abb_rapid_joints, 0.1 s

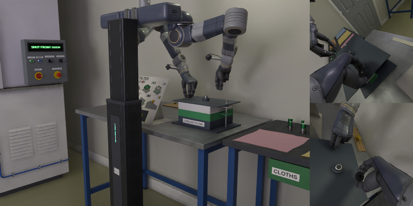R joints 85 97 -111 119 103 -34 -27, 374 -243 1078, 0 0 -100, 65 76 0, 23, tips 15 25 125, 24 64 126, 6 64 125, -10 43 56, -22 42 51. L joints 2 111 -142 104 11 12 79, 318 -53 1018, 0 0 -100, 23 97 0, 22, tips 15 -28 124, 23 -66 125, 6 -64 125, -10 -43 56, -22 -42 51. Torso joints 730. Base. Camera -962 -1181 1270, 66 73 -17, 74 -67 -1
T_ROB_R: MoveAbsJ [85.2,97.2,-110.6,119.3,103.2,-33.8,-26.8], vmax, fine, tool0;
T_ROB_R: g_MoveTo 23.4;
T_ROB_R: Set_thumb [15.4,25.2,124.7];
T_ROB_R: Set_index [23.7,63.7,125.6];
T_ROB_R: Set_middle [6.1,63.6,125.4];
T_ROB_R: Set_ring [-10.2,42.9,55.9];
T_ROB_R: Set_little [-21.9,41.5,51.2];
T_ROB_L: MoveAbsJ [1.8,110.6,-142.5,103.7,11.4,11.7,78.7], vmax, fine, tool0;
T_ROB_L: g_MoveTo 22.2;
T_ROB_L: Set_thumb [15.3,-27.6,124.1];
T_ROB_L: Set_index [23.2,-65.7,125.5];
T_ROB_L: Set_middle [5.6,-63.9,125.0];
T_ROB_L: Set_ring [-10.2,-43.1,56.0];
T_ROB_L: Set_little [-22.1,-42.0,50.9];
Set_torso [730.3];
Set_base [0.0,0.0,0.0];

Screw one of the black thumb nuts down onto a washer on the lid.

T_ROB_R: MoveAbsJ [85.2,97.2,-110.7,119.3,103.1,-33.8,-26.8], vmax, fine, tool0;
T_ROB_R: g_MoveTo 8.3;
T_ROB_R: Set_thumb [17.6,40.5,120.8];
T_ROB_R: Set_index [22.1,52.8,122.6];
T_ROB_R: Set_middle [6.0,60.6,124.0];
T_ROB_R: Set_ring [-10.5,42.3,56.4];
T_ROB_R: Set_little [-21.4,41.5,51.8];
T_ROB_L: MoveAbsJ [1.2,110.5,-142.9,102.5,10.2,14.4,77.9], vmax, fine, tool0;
T_ROB_L: g_MoveTo 7.4;
T_ROB_L: Set_thumb [16.4,-53.5,115.2];
T_ROB_L: Set_index [21.3,-50.2,120.4];
T_ROB_L: Set_middle [5.4,-52.7,120.0];
T_ROB_L: Set_ring [-10.7,-42.7,55.5];
T_ROB_L: Set_little [-21.7,-42.0,50.9];
Set_base [0.1,0.1,0.0];
